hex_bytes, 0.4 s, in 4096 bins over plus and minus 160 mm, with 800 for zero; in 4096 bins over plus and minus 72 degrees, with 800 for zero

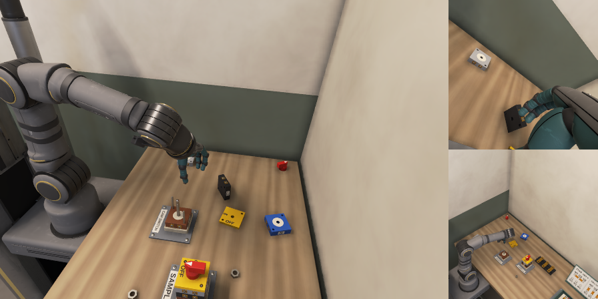R -57 416 494, 3 100 -1, 48 0 88, 50, tips 12 8 104, 18 71 105, 3 71 105. Base. Camera 1402, 3 57 82, 100 -6 0

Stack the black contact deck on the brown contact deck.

7C590C8B6871725B701188007B9801800843801800843801800800800
